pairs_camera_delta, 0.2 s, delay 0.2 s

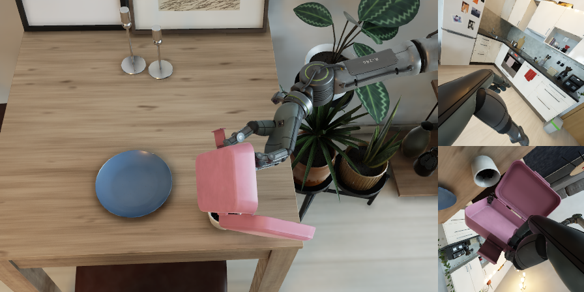R 24 2 961, -89 11 -43, 13 99 -2, 0, tips 18 48 147, 25 63 148, 5 63 147, -15 63 145, -33 73 130. L -63 768 359, -81 -8 57, 41 -77 48, 114, tips 18 13 147, 25 -124 148, 5 -124 149, -15 -125 145, -33 -123 122. Camera 1837, 3 -54 -84

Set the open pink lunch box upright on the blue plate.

R: position x=+6 y=-2 z=+0 rotation rx=-1.9 ry=-3.2 rz=+0.9 thumb thumb_x=+3 thumb_y=+32 thumb_z=-16 index index_x=-2 index_y=-24 index_z=-13 middle middle_x=+0 middle_y=-6 middle_z=-3 ring ring_x=+1 ring_y=-1 ring_z=+0 little little_x=-2 little_y=-2 little_z=-1 | L: position x=+0 y=+0 z=+0 rotation rx=+0.0 ry=-0.1 rz=+0.0
